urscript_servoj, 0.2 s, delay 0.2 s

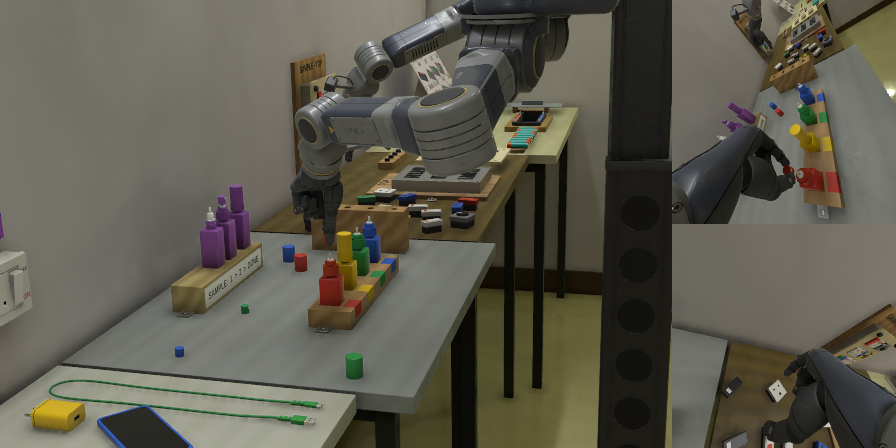R joints 63 99 -111 95 58 -53 78, 539 -371 171, 0 0 -100, 88 -48 0, 47, tips 15 4 124, 15 89 125, 6 43 74, -10 40 66, -22 39 60. L joints 82 78 -102 117 93 -52 -33, 370 201 150, 0 0 -100, -46 89 0, 1, tips 15 -36 125, 15 -60 126, 7 -44 66, -10 -41 59, -21 -41 54. Torso joints 598. Base. Camera -116 1641 576, 30 -92 -26, -95 -30 -4
servoj([1.1070, 1.7244, -1.9381, 1.6659, 1.0133, -0.9287, 1.3541]) # right
rq_move(130) # right
set_thumb([0.015, 0.004, 0.124]) # right
set_index([0.015, 0.089, 0.125]) # right
set_middle([0.006, 0.043, 0.074]) # right
set_ring([-0.010, 0.040, 0.066]) # right
set_little([-0.022, 0.039, 0.060]) # right
servoj([1.4339, 1.3576, -1.7834, 2.0412, 1.6214, -0.9149, -0.5828]) # left
rq_move(251) # left
set_thumb([0.015, -0.036, 0.125]) # left
set_index([0.015, -0.060, 0.126]) # left
set_middle([0.007, -0.044, 0.066]) # left
set_ring([-0.010, -0.041, 0.059]) # left
set_little([-0.021, -0.041, 0.054]) # left
set_torso([0.598])
set_base([0.000, 0.000, 0.0000])

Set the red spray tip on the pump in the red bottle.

rq_move(131) # right
set_thumb([0.015, 0.005, 0.124]) # right
set_middle([0.006, 0.043, 0.075]) # right
set_little([-0.021, 0.039, 0.060]) # right
servoj([1.4447, 1.3253, -1.8243, 2.0302, 1.5881, -0.8923, -0.5963]) # left
rq_move(255) # left
set_thumb([0.017, -0.043, 0.123]) # left
set_index([0.016, -0.053, 0.124]) # left
